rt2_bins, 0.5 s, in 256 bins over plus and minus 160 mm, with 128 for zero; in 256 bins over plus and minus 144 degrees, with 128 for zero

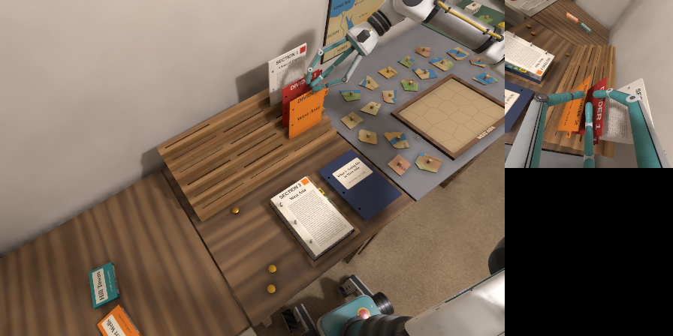R 667 -108 1032, 8 77 -63, 99 1 13, 19, tips 0 -16 199, 14 8 199, -14 8 199. Base. Camera 125 276 1607, 52 -15 -84, -41 -91 -9

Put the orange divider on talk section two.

0 130 129 109 128 128 128 227 128 128 128 128 128 128 128 128 128 128 128 128
